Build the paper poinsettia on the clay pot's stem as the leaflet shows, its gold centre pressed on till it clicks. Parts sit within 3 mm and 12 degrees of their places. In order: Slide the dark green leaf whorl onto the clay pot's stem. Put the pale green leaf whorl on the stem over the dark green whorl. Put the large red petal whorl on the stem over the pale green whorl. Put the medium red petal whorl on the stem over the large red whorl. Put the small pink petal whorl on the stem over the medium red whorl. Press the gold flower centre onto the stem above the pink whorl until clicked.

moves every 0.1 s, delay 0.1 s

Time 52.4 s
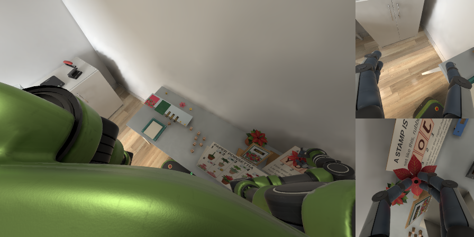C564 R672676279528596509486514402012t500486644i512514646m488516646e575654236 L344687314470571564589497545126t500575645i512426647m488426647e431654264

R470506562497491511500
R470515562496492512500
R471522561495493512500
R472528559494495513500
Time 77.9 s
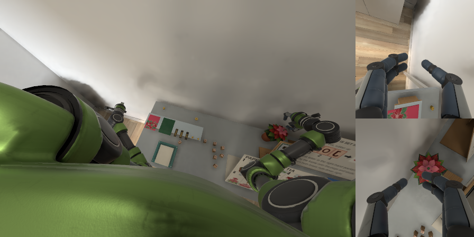C564 R666668327536587534541518410030t500476646i512522647m488523647e583651248 L398693359462582544530466589028t500523645i512478647m488478647e460654246

R453484518515493485500 L563512524495519496500
R458488517513494487500 L564513523493519496500
R466491513510496490500 L564514522491518495500
R478495508 L565514521489518495500
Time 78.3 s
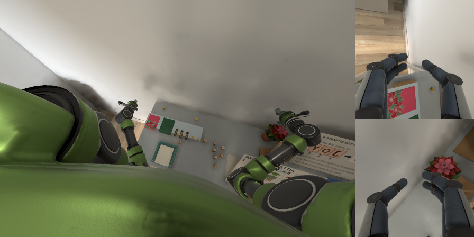C564 R653663333545574550551524417030t500476646i512522647m488523647e570654241 L419697367474586545546470583029t500523645i512477647m488477647e456655248

R489498503504499497500 L564515521487517495500
R496499501 L564516521485516496500
L563518521483516496500
L562521521482515496500
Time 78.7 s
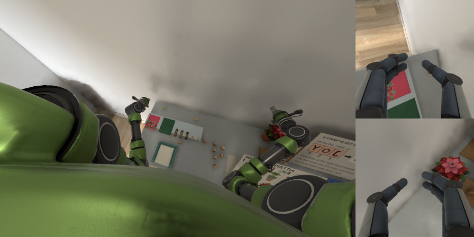C564 R649662335548570553553526419030t500476646i512522647m488523647e567655240 L440703374486593535560480577029t500523645i512477647m488477647e451656258

L559525521481514496500
L555531522481513496500
L550537522481512496500
L538543520484510496500
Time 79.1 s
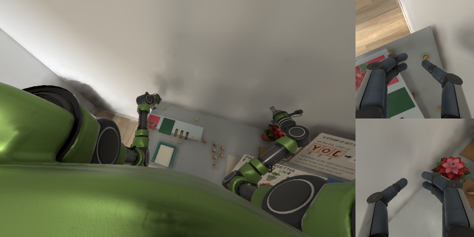C564 R649662335548570554553526419030t500476646i512522647m488523647e567655239 L458712381494598517571493570029t500523645i512477647m488477647e451655276

L525545517488507497500
L513540513493504498500
L506532508
L501520504499501499500
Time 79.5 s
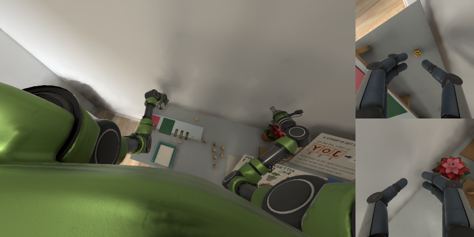C564 R649662334547570554553526419030t500476646i512522647m488523647e567655239 L467726386497600503576500565029t500523645i512477647m488477647e451652289

L500510501
hold
hold
hold
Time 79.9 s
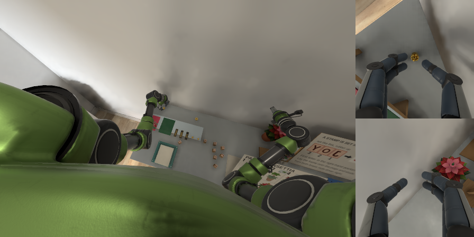C564 R649662334547570554553526419030t500476646i512522647m488523647e567655239 L467730387498600503576500564029t500523645i512477647m488477647e452651291

hold
R499499499
hold
L499499498
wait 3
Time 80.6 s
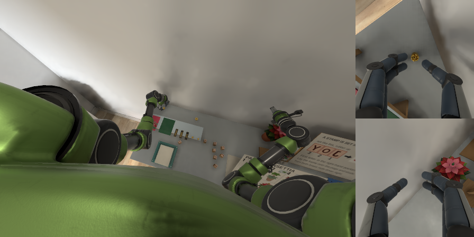C564 R649662334547570554553526419030t500476646i512522647m488523647e567655239 L467730387498600503576500564029t500523645i512477647m488477647e451651291

L500503500500501500500
L500507501500502500500
L500510502
L500512502t500496500i500504500m500504500
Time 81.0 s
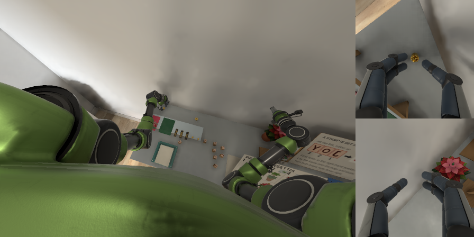C564 R649662334547570554553526419030t500476646i512522647m488523647e567655239 L467732388498600503577500563029t500523645i512477647m488477647e451651292

L500510502t500495500i500505500m500505500
L500507501i500505500m500505500
Lt500495500i500505500m500505500
Lt500495500i500505500m500505500
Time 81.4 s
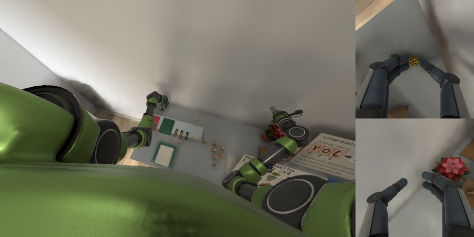C564 R649662334547570554553526419030t500476646i512522647m488523647e567655239 L467735388498600503578500563018t500518645i512483647m488483647e452650294

Lt500495500i500505500m500505500
Lt500495500i500505500m500505500
L499496499t500498499i500502499m500501499
L499492498t500496498i500504498m500503498
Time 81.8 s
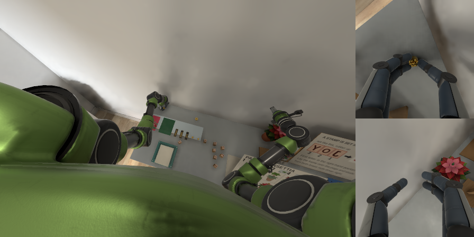C564 R649662334547570554553526419030t500476646i512522647m488523647e567655239 L467735388498600503578500563011t500514646i512486647m488486647e452650294

L499484495t500493496i500506497m500506497
L499476493
L499470492t500493497i500506498
L499467491m500506498
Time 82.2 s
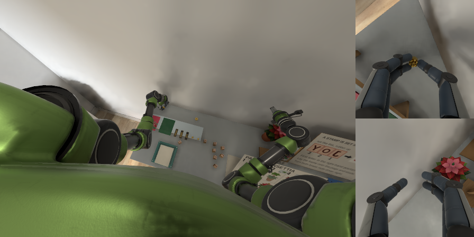C564 R649662334547570554553526419030t500476646i512522647m488523647e567655239 L467728387498600503578500563009t500513644i512487646m488487646e451651290

L499470492
L499476493
L499484495
hold
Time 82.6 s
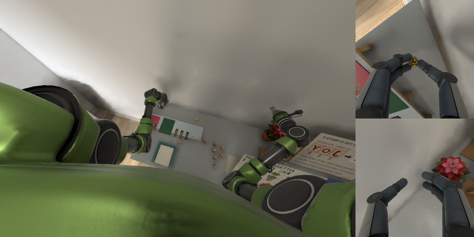C564 R649662334547570554553526419030t500476646i512522647m488523647e567655239 L467720385498600503578499563009t500513644i512487646m488487646e451653286

hold
hold
hold
L499489499501501500500
L499476498503502500500
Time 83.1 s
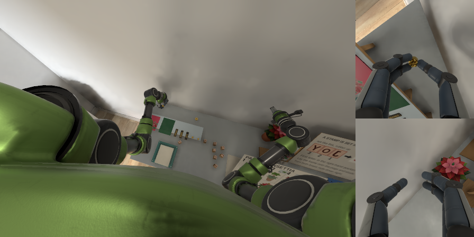C564 R649662334547570554553526419030t500476646i512522647m488523647e567655239 L467719384498600503578500563009t500513644i512487646m488487646e451653286

L498460497503502499500
L498450495502501498500
L499452498498500498500
L500462501494499499500
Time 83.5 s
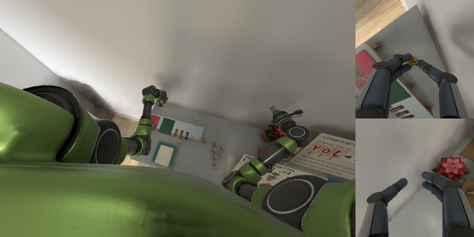C564 R649662334547570554553526419030t500476646i512522647m488523647e567655239 L466707384499600506579497562009t500513644i512487646m488487646e451653283

L501476504494499500500
hold
hold
hold
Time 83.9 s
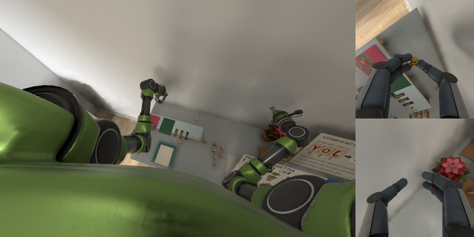C564 R649662334547570554553526419030t500476646i512522647m488523647e567655239 L467700385500600501578500562009t500513644i512487646m488487646e451652287

hold
hold
B499497500
B498492500
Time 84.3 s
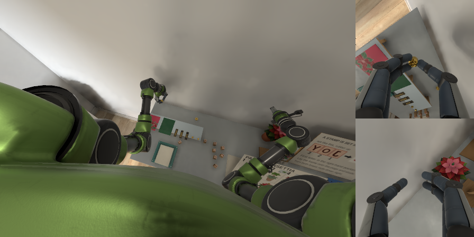C564 R649662334547570554553526419030t500476646i512522647m488523647e568655239 L467699385500600500578500563009t500513644i512487646m488487646e451652287

B497486499
B496480499
B495474499
B493468498
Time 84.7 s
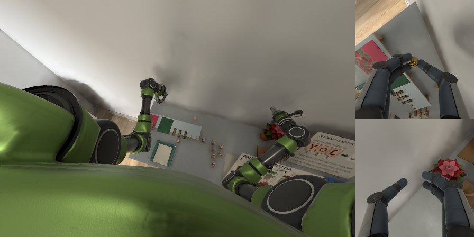C564 R649661334548570554553526419030t500476646i512522647m488523647e570655238 L467699384500600500578500563009t500513644i512487646m488487646e454652286

B492463498
B491459498
Lt500494498i500507497 B490454497
B489450497
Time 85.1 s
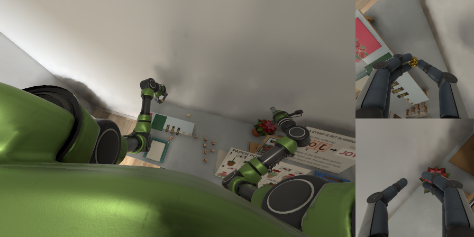C564 R649661334548570554553526419030t500476646i512522647m488523647e570655237 L467699384500600500578500563009t500513644i512487646m488487646e454652286

B489446497
L501499498 B488442497
B487438497
B486436497
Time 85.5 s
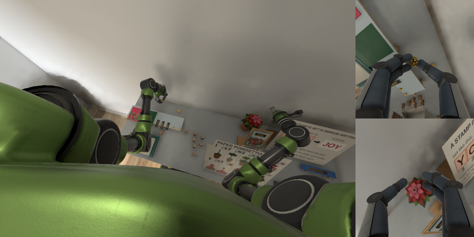C564 R649661334548570554553526419030t500476646i512522647m488523647e571655237 L467699384500600500578500563009t500513644i512487646m488487646e455652285

B485434496
B485433496
B485431496
B485431496
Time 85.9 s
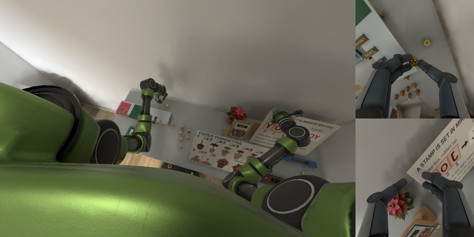C564 R649662334547570554553526419030t500476646i512522647m488523647e571655237 L467699385500600500578500563009t500513644i512487646m488487646e455652286

B485430497
B485431497
B485431496
B486433496
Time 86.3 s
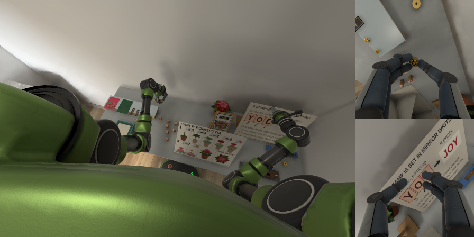C564 R649662334547570554553526419030t500476646i512522647m488523647e570655237 L467699384499600500578500563009t500513644i512487646m488487646e454652286

B486435497
B486437497
B487440496
B488443497
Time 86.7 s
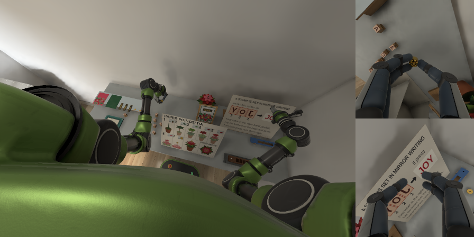C564 R649662334547570554553526419030t500476646i512522647m488523647e570655238 L467699385499600500578500563009t500513644i512487646m488487646e454652286

B489447497
B489451497
B490455497
B491460498
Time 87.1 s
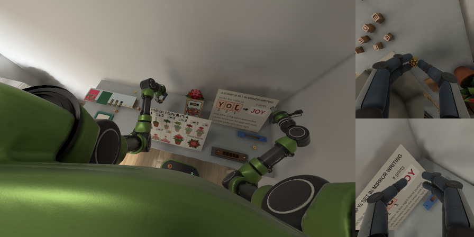C564 R648662335547570554553526419030t500476646i512522647m488523647e569655238 L466699385499600500578500563009t500513644i512487646m488487646e452652286

B493465499
B494470499
B495476499
B496482499
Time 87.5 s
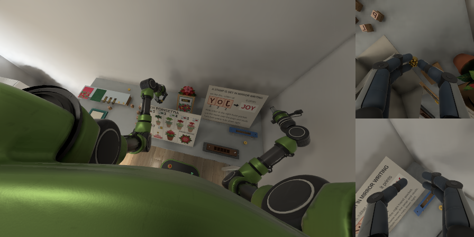C564 R648662335547570554553526419030t500476646i512522647m488523647e567655239 L466699385499600500578500563009t500513644i512487646m488487646e451652287

B497487499
B499493499
hold
hold
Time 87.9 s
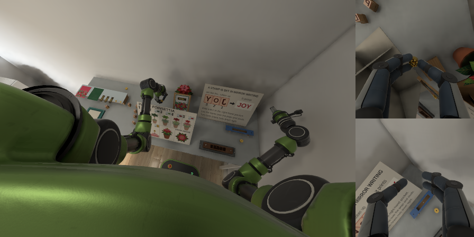C564 R648662335547570554553526419030t500476646i512522647m488523647e566655240 L466699385499600500578500563009t500513644i512487646m488487646e450652288

hold
hold
hold
hold
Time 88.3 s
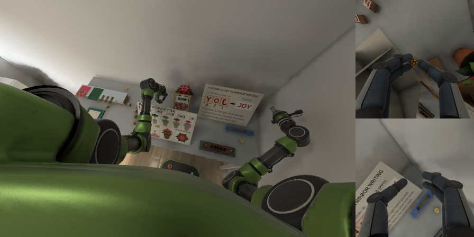C564 R649662334548570554553526419030t500476646i512522647m488523647e568655239 L467699384500600500578500563009t500513644i512487646m488487646e451652287

hold
hold
hold
L502494506502500500500
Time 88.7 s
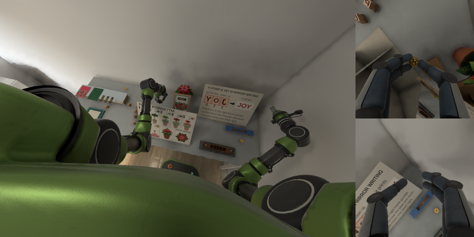C564 R649662334547570554553526419030t500476646i512522647m488523647e567655239 L467699385500600500578500563009t500513644i512487646m488487646e451652287

L506487514504500499500
L512476525508501499500
L517469533512501498500
L523462537514502498500
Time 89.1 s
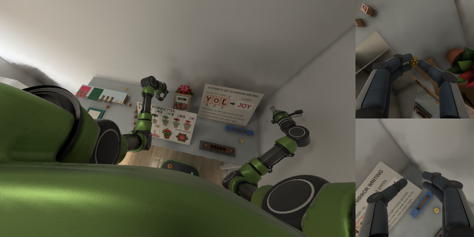C564 R649662334547570554553526419030t500476646i512522647m488523647e567655239 L470694391500600507578495562009t500513644i512487646m488487646e452651291

L528458537514502498500
L536458532511503498500
L544461527507503498500
L552468523502504499500
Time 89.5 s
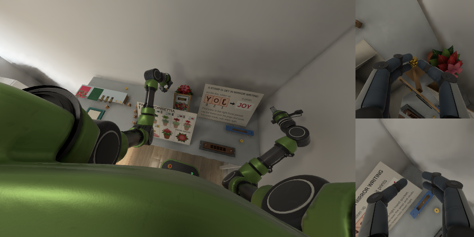C564 R649662334548570554553526419030t500476646i512522647m488523647e567655239 L481681403503598520580486558009t500513644i512487646m488487646e455648298

L558476520497504500500
L562486519492504502500
L563495518489504504500
L557507515488504505500
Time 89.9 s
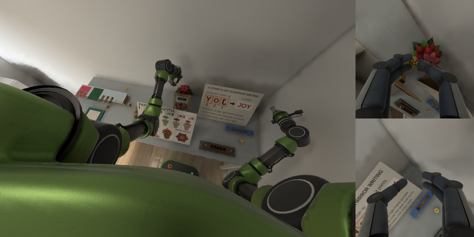C564 R649662334548570554553526419030t500476646i512522647m488523647e567655239 L500675410502599513583491556009t500513644i512487646m488487646e463641311

L547518512489503505500
L530524507492502503500
L516523503495502502500
L505516500
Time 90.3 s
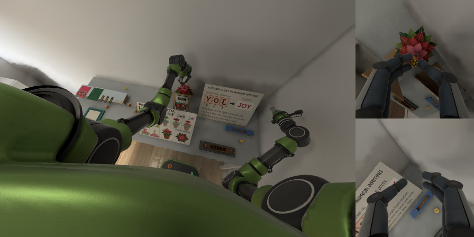C564 R648662334547570554553526419030t500476646i512522647m488523647e567655239 L511682413497600502584501554009t500513644i512487646m488487646e470632320

hold
L499503499
hold
hold
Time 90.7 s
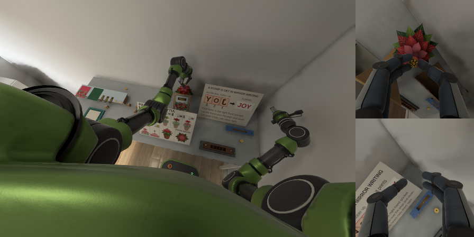C564 R649662334547570554553526419030t500476646i512522647m488523647e567655239 L512684413497600502585502553009t500513644i512487646m488487646e471632321

hold
L499500499500501500500
L499501498500503500500
L499502498
L499503498
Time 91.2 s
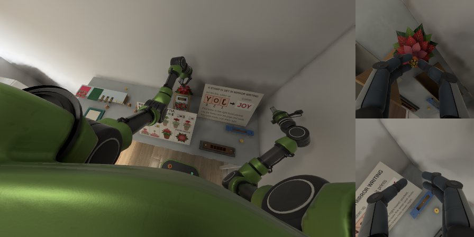C564 R649662334547570554553526419030t500476646i512522647m488523647e567655239 L512685413497600502586502551009t500513644i512487646m488487646e471632321

L499504499
L499505499
L499506499
L499505499
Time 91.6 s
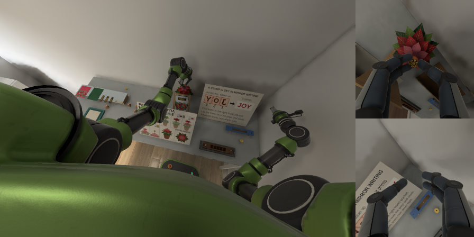C564 R649662334547570554553526419030t500476646i512522647m488523647e567655239 L512686413497600502586502551009t500513644i512487646m488487646e471631321

hold
hold
hold
L500500499
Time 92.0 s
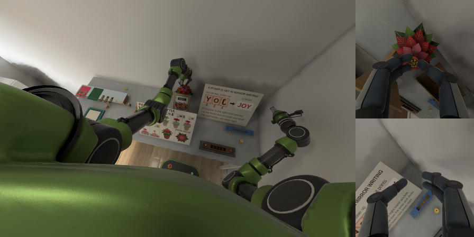C564 R649662334547570554553526419030t500476646i512522647m488523647e567655239 L512687413497600502586502551009t500513644i512487646m488487646e470632321

hold
hold
L499500499t500488495i500511496m500511495
L499502499t500479490i500517492m500518492
L499503499t500477488i500520491m500520491
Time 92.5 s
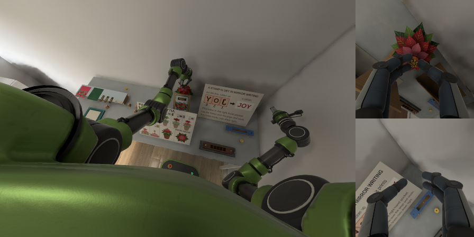C564 R649662334547570554553526419030t500476646i512522647m488523647e567655239 L512688413497600502586502551008t500513644i512488646m488488646e471631321

L499505499
L499506499t500483492i500516493m500515494
L499509499t500484493i500515494m500514494
L499512499t500482491i500517493m500516493
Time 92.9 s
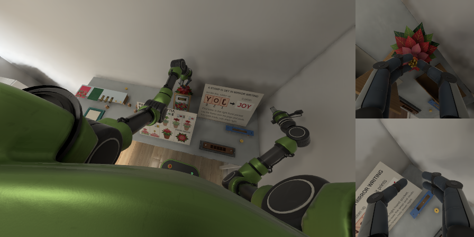C564 R649662334547570554553526419030t500476646i512522647m488523647e567655239 L512689414497600502586501551006t500512644i512488646m488488645e471631322

L498514499t500479490i500519492m500518492
L498514498t500478489i500520491m500519492
L498513498t500478488i500519492m500518492
L498513498
